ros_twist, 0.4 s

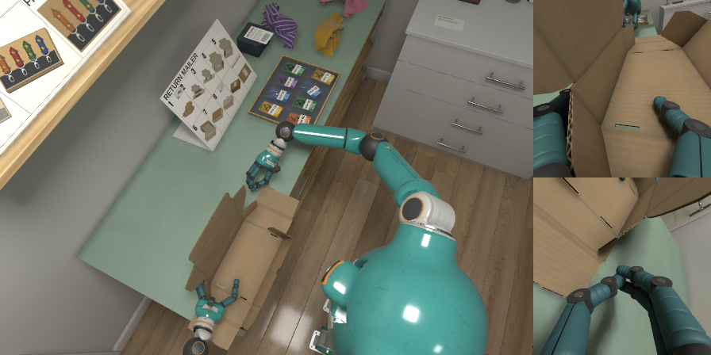R 538 -235 900, 21 80 -57, 65 32 69, 0, tips 0 -3 143, 12 0 145, -12 0 145. L 494 96 876, 23 -90 -36, -96 -16 -21, 89, tips 0 53 146, 12 -52 147, -12 -52 147. Base. Camera 218 178 2032, 23 -37 -90, -90 -43 -5

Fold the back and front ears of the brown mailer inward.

right_twist: {linear: {x: 0.046, y: 0.092, z: -0.024}, angular: {x: 0.08, y: -0.03, z: -0.07}}
right_gripper: {position: 0.000}
right_thumb: {thumb_x: 0.000, thumb_y: 0.000, thumb_z: 0.000}
right_index: {index_x: 0.000, index_y: 0.000, index_z: 0.000}
right_middle: {middle_x: 0.000, middle_y: 0.000, middle_z: 0.000}
left_twist: {linear: {x: 0.000, y: 0.000, z: 0.000}, angular: {x: 0.00, y: 0.00, z: 0.00}}
left_gripper: {position: 0.095}
left_thumb: {thumb_x: 0.000, thumb_y: 0.000, thumb_z: 0.000}
left_index: {index_x: 0.000, index_y: 0.000, index_z: 0.000}
left_middle: {middle_x: 0.000, middle_y: 0.000, middle_z: 0.000}
cmd_vel: {linear: {x: 0.000, y: 0.000}, angular: {z: 0.000}}
